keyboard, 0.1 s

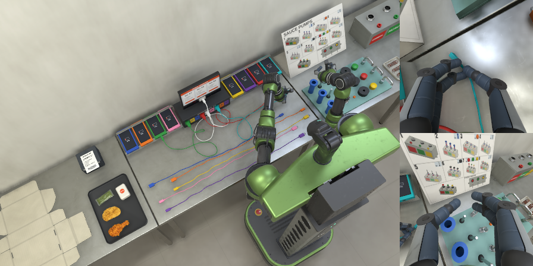R 522 1609 1137, 13 52 84, 96 -27 3, 20, tips 0 -19 145, 12 17 146, -12 18 146. L 335 1830 1101, 43 82 37, 8 38 -92, 0, tips 0 2 142, 12 -17 146, -12 -5 143. Base. Camera 2608, -9 90 43, 100 10 0

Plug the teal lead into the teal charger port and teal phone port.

R> x1 L> r3
